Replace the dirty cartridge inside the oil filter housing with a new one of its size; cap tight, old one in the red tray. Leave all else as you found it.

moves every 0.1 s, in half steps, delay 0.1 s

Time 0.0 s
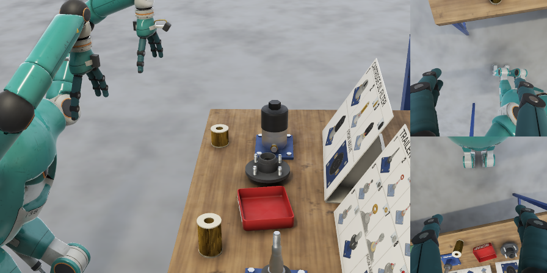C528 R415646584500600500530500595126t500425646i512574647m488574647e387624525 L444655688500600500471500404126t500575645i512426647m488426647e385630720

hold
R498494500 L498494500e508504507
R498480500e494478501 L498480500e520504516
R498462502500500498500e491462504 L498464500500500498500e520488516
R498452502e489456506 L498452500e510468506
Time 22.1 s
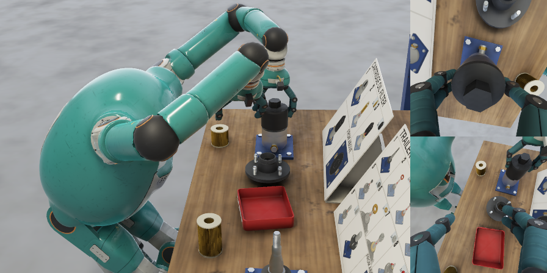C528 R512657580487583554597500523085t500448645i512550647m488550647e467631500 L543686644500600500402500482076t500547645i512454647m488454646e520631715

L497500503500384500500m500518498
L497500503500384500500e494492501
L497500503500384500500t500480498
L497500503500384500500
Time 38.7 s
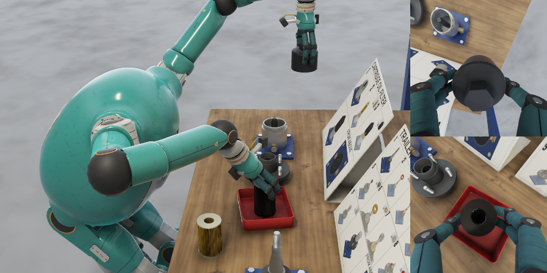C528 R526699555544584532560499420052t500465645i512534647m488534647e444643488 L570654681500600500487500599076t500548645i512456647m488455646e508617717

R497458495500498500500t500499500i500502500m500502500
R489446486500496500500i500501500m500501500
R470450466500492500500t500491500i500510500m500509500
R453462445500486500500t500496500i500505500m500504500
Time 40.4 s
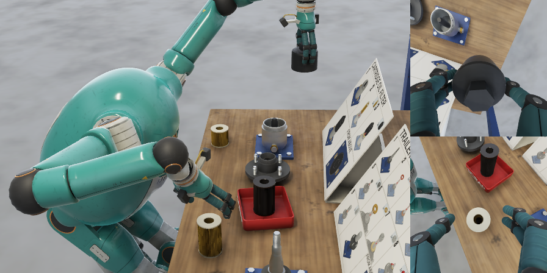C528 R491685518528583548586500449086t500448645i512551647m488551647e402655492 L570654681500600500487500599076t500548645i512456647m488455646e508617717

R496520501t500503500i500497500m500497500
R496534501t500506500i500498500m500498500e495508503
R496544499498500502500i500498500m500497500e492512502
R498546498i500496500m500495500
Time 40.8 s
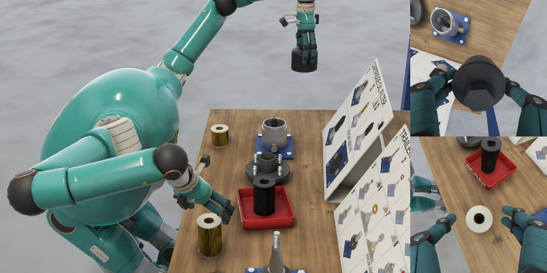C528 R490691518528584547586500449081t500452645i512549647m488549647e401655492 L570654681500600500487500599076t500548645i512456647m488455646e508618717

R498544500t500506500i500492500m500491500
R498534500t500508500i500489500m500488500
R500520500t500508500i500488500m500488500
R500510500t500509500i500488500m500488500
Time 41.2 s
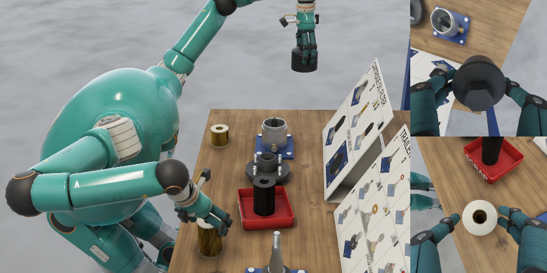C528 R490699518527584547586501449064t500459645i512541647m488540647e400656492 L570654681500600500487500599076t500548645i512456647m488455646e508617717

Rt500503500i500498500m500498500
Rt500512498i500492498m500492498
Rt500524494i500483496m500482496
Rt500531490i500477494m500475493
hold
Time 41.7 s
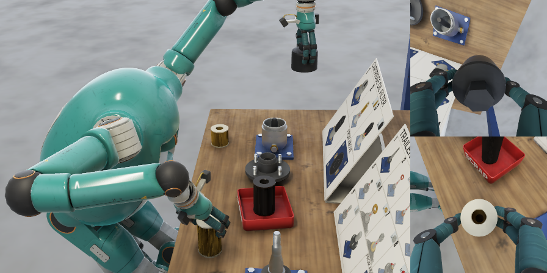C528 R490700518527584546586500449050t500466645i512533646m488533646e399656493 L570654681500600500487500599076t500548645i512456647m488455646e508617717

R500498500i500477494m500475493
R500488500t500527492i500478495m500476494
R500474502t500526492i500479495
R506458517t500525492i500480495m500477494
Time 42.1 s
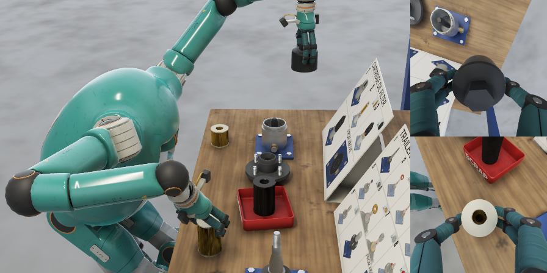C528 R489699518527584546586500449048t500467645i512532646m488533646e399656492 L570654681500600500487500599076t500548645i512456647m488455646e508617717

R512448538500498500500t500524493i500481496m500478495
R522450565500496500500
R530456588500496500500t500523494m500479495e553482482
R533460603502496500500e564476482
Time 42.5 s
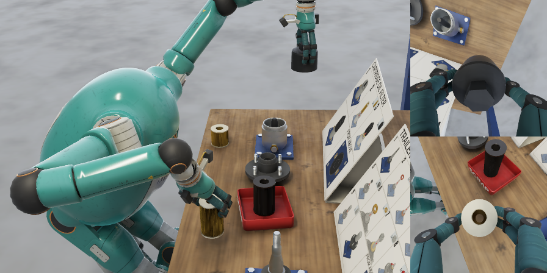C528 R492689526527584546587500450048t500467645i512532646m488533646e404654491 L570654681500600500487500599076t500548645i512456647m488455646e508617717

R536462607502496498500i500482496e572468484
R536462609502494498500
R534462609502494500500
R534464609502496500500
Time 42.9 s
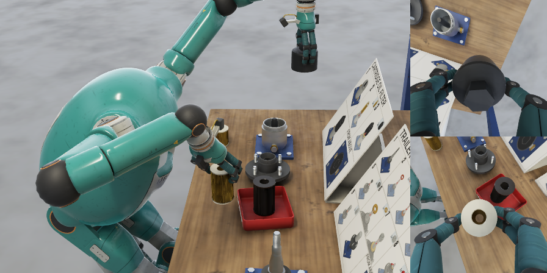C528 R499681547526584547588500452048t500467645i512532646m488532646e421647488 L570654681500600500487500599076t500548645i512456647m488455646e508617717

R536464607502496500500
R540470606502496500500t500522494i500483496m500480495
R544476607502496500500
R548484608502494500500
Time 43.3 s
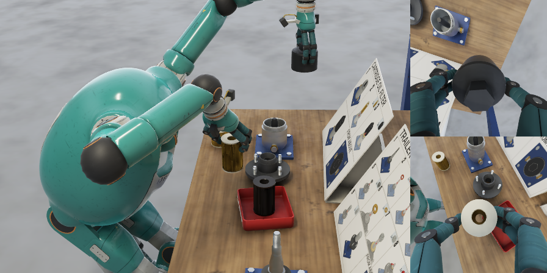C528 R508673574524584548590500456049t500467645i512532646m488532646e445636491 L570654681500600500487500599076t500548645i512456647m488455646e508617717

R552492607
R556496606502496498500e603462569
R556498604502496498500e595466577
R556498604502496498500e588472583
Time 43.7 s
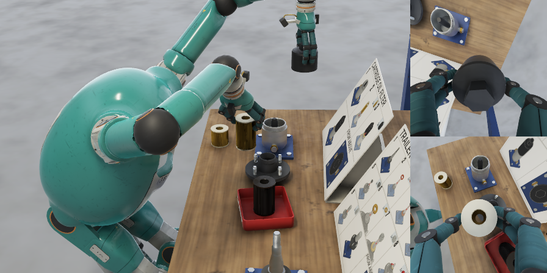C528 R519670598522584549591500459049t500467645i512532646m488532646e470627504 L570654681500600500487500599076t500548645i512456647m488455646e508617717

R558498604502496498500e581478589
R558498604
R557498602500498500500
R554496599500496500500
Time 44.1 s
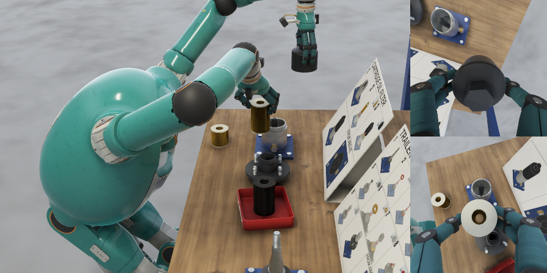C528 R529670618521584550592500462049t500467645i512532646m488532646e488622524 L570654681500600500487500599076t500548645i512456647m488455646e508617717

R550498589502496498500e546502588
R537498566e529500565
R525498540e517502541
R514498517e508502519
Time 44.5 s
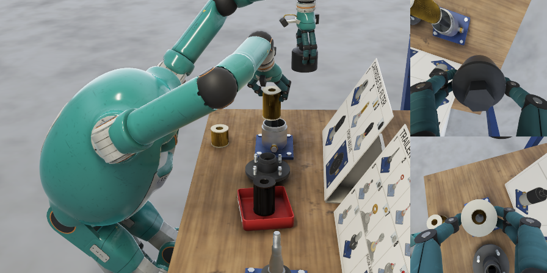C528 R540670639519584551593500464049t500467645i512532646m488532646e499622543 L570654681500600500487500599076t500548645i512456647m488455646e508617717

Re501500504
hold
R500500498
hold
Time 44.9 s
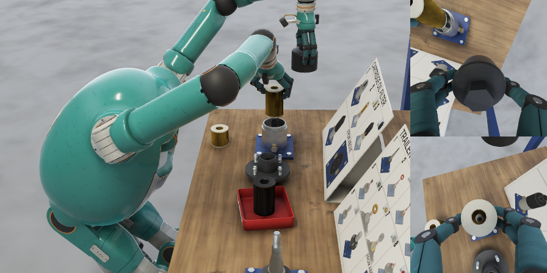C528 R542670643520584551593500464049t500467645i512532646m488532646e500623546 L570654681500600500487500599076t500548645i512456647m488455646e508617717

hold
R502506500
R502516500
R502526500
R502534500
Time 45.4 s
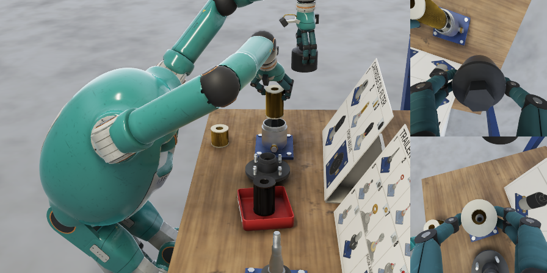C528 R543671643520584551593499464049t500467645i512532646m488532646e500623546 L570654681500600500487500599076t500548645i512456647m488455646e508617717

R500540500
R500544500
R500550500e508514498
R500550500e508514500
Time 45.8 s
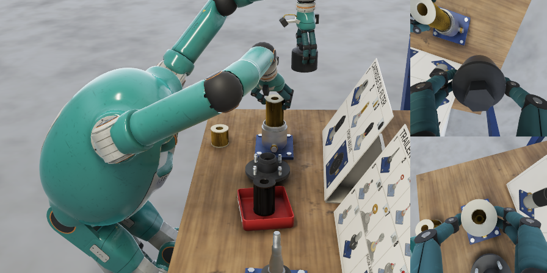C528 R543680643520584551593499464049t500467645i512532646m488532646e502627545 L570654681500600500487500599076t500548645i512456647m488455646e508617717

R498542500e506512501
R500530500e504510501
R500518500500498500500e504508501
R500510500
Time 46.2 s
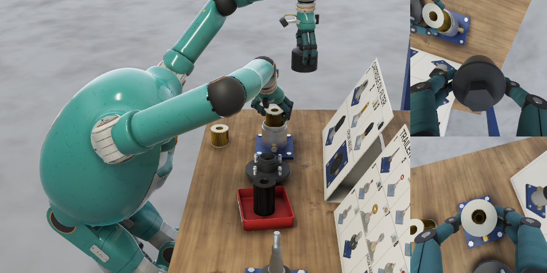C528 R543688643520584551593500464049t500467645i512532646m488532646e503629545 L570654681500600500487500599076t500548645i512456647m488455646e508618717

hold
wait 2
R500502498t500512498i500491499m500490499
R500500498t500501500i500499500m500499500
R500488500t500499500i500501500m500501500
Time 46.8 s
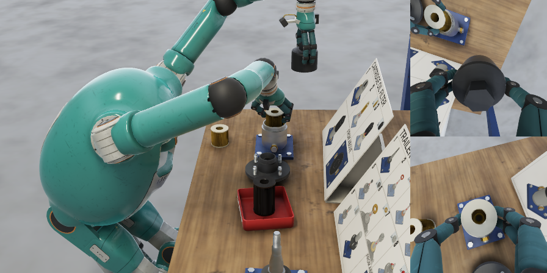C528 R543690643520584551594499465049t500466645i512532646m488532646e504630545 L570654681500600500487500599076t500548645i512456647m488455646e508617717

R500474498
R496452491t500499500i500501500m500501500 L497500497
R489440478500498500500 L492500492
R477444450500496500500t500491500i500510500m500510500e469478452 L482504482500502500500
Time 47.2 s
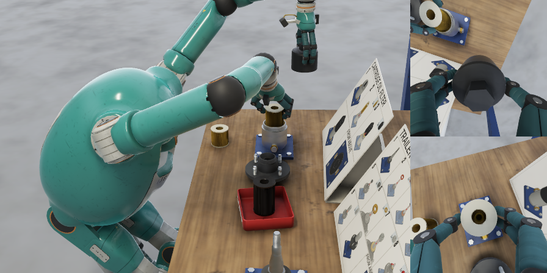C528 R543686643520584551594500465053t500464645i512534647m488534647e502628544 L570654681500600500487500599076t500548645i512456647m488455646e508617717

R462454422500494500500t500485500i500514500m500513500e457484425 L473506471500504500500
R454462402500490500500t500489500m500511500e449498407 L468506464500504500500
R448470395500490502500t500495500i500506500e442508402 L465508461500506500500
R447474391500490502500e434512404 L463510461500506502500
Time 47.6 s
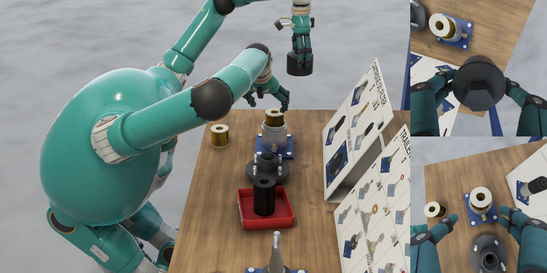C528 R535673627518584552595499469076t500452646i512546647m488545647e494625529 L565655675500600500489500599076t500548645i512456647m488455646e506617718

R447472389498488500500e427516410 L463510461500504502500
R447472389498488500500e422520417 L464514457498504500500
R449474390498490502500e418522426 L464518457498506500500
R449472390500490502500e414522435 L465522452500506500500
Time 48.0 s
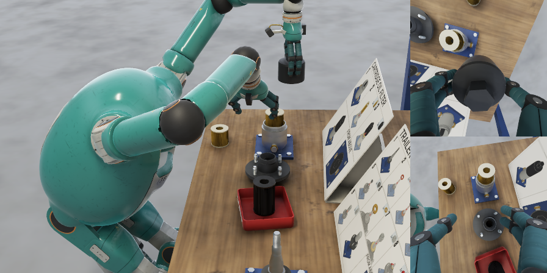C528 R524667603514584553597499477079t500451646i512547647m488547647e478629508 L557658666500600500493500600076t500548645i512456647m488455646e505616718

R449472390500490502500e412522444 L466526450500506500500
R449472390498490502500e412520454 L466528448
R449474390498490502500 L466530450500504502500
R453474396498490502500 L469528452498506502500e508496480
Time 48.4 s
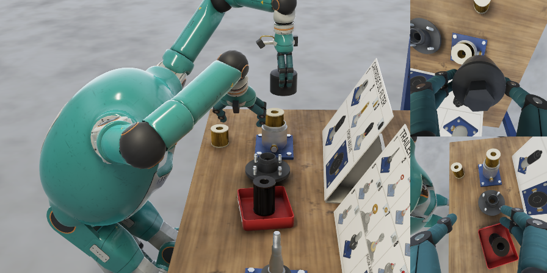C528 R513661579510583554599500483079t500451646i512547647m488547647e458633495 L549664655500600500497500600076t500548645i512456647m488455646e505614715

R456474403498490502500 L471526453e508496482
R466480428498492500500 L478520466500502500500e505496485
R477488452 L485512479500502500500e501496487
R491494477500498502500
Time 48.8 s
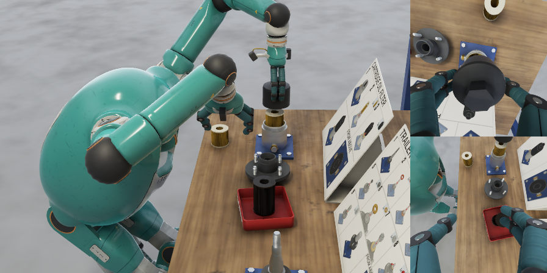C528 R503656558506584555599500490079t500451646i512547647m488547647e443637490 L543670646500600500500500600076t500548645i512456647m488455646e506612710

R499498494 L500500498
hold
L500500500
hold
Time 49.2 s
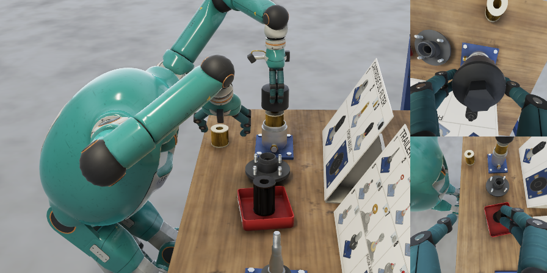C528 R502655556505583555600500491079t500451646i512547647m488547647e441638489 L542670644499600500500500600076t500548645i512456647m488455646e506612710

L500508500
L500518500
L500532500
L500542500
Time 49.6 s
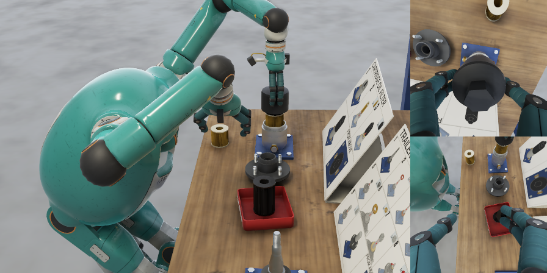C528 R502655556505583555600501491079t500451646i512547647m488547647e441638489 L542672644499600500500500600076t500548645i512456647m488455646e507613710

L500546500
L498544500
L498534500
L500524500
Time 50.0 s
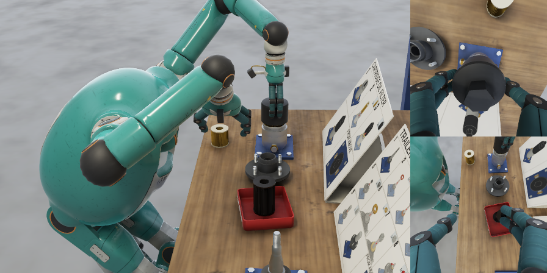C528 R502655556505583555600501491079t500451646i512547647m488547647e441638489 L542683644499600500500500600076t500548645i512456647m488455646e508614710

L500514500
L500506500
L500504502
hold
hold
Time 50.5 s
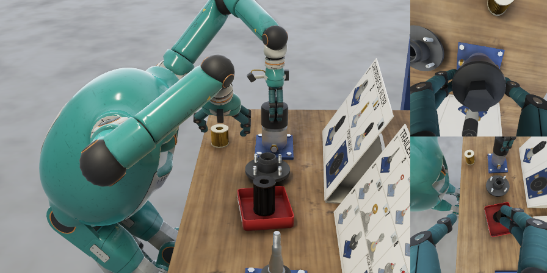C528 R502655556505583555600501491079t500451646i512547647m488547647e441638489 L542685644500600500500500600076t500548645i512456647m488455646e509615710

L500504500500528500500e509510504
L500504500502560500500
L500504500502588500500e521528512
L500504500500608500500
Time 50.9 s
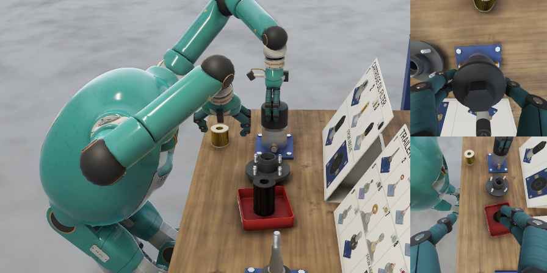C528 R502655556505583555600501491079t500451646i512547647m488547647e441638489 L542685644500600500530500595076t500548645i512456647m488455646e510616711

L500504500500616500500e517526511
L500504500500618500500
L502504500500618500500
L502504498502618500500t500482499i500512499m500513499e513516503
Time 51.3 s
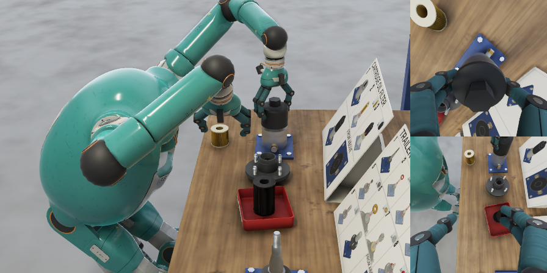C528 R502655556505583555600501491079t500451646i512547647m488547647e441638489 L542686645500600500592500540076t500548645i512456647m488455646e513622714

L500504498502618500500
L500504498500618500500
R500500498 L499504496500618500500e509516504
L497504497500618500500
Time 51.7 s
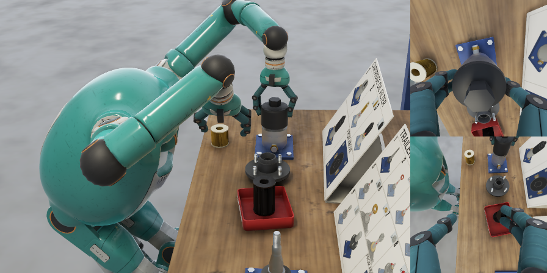C528 R502655556505584555600501491079t500451646i512547647m488547647e441638489 L543686645500600500589500454076t500548645i512456647m488455646e516624714

L497504497500618500500
L497504497500618500500e509514502
L495504497500618500500
L496504499500618500500t500481499i500514499m500515499
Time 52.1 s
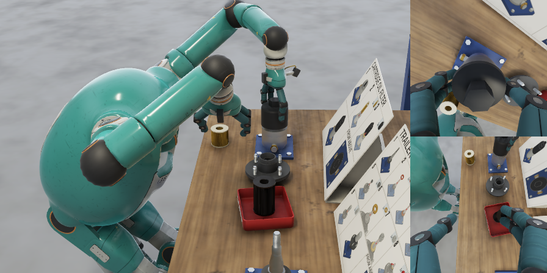C528 R502655555505583555600501491079t500451646i512547647m488547647e441638489 L543686645500600500522500402076t500548645i512456646m488454646e517627715

L496504499500620502500e509514502
L496504499500620502500
L496504499500618500500
L496504501500618500500
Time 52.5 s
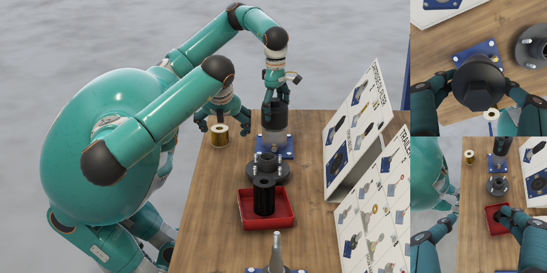C528 R502655555505583555600501491079t500451646i512547647m488547647e441638489 L543686644500600500438500422076t500548645i512455646m488454646e519630715

L496504501502618502500
L496504501502618502500e506510501
L497504503500618500500i500516499m500516499
L497504503500618500500e507514503
